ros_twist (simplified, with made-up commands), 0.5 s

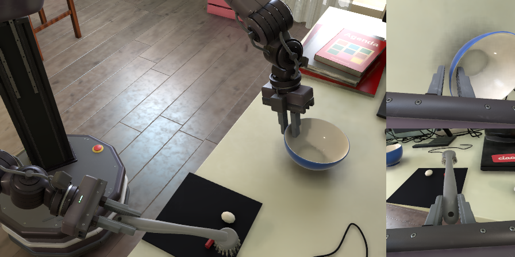R 693 108 819, 60 74 -31, 76 -64 -7, 24. L 635 546 822, 27 9 -96, 90 32 29, 20. Camera 1112 22 1474, -63 34 -70, 47 88 0

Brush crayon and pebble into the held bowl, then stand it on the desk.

right_twist: {linear: {x: 0.000, y: 0.000, z: 0.000}, angular: {x: 0.00, y: 0.00, z: 0.00}}
right_gripper: {position: 0.000}
left_twist: {linear: {x: 0.000, y: 0.001, z: 0.011}, angular: {x: 0.00, y: 0.00, z: 0.00}}
left_gripper: {position: 0.000}
